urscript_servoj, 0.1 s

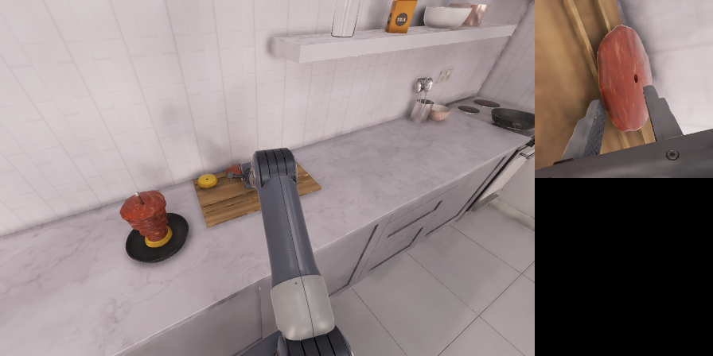R joints 15 67 60 -64 -12 147, 805 -163 52, 86 -5 -51, 51 -3 86, 41. Torso joints 579. Base. Camera 18 114 701, 69 -36 -63, -46 -89 0
servoj([0.2696, 1.1624, 1.0492, -1.1089, -0.2072, 2.5605])
rq_move(161)
set_torso([0.579])
set_base([0.000, 0.000, 0.0000])

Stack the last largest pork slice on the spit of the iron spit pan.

servoj([0.2690, 1.1671, 1.0360, -1.1385, -0.2042, 2.5913])
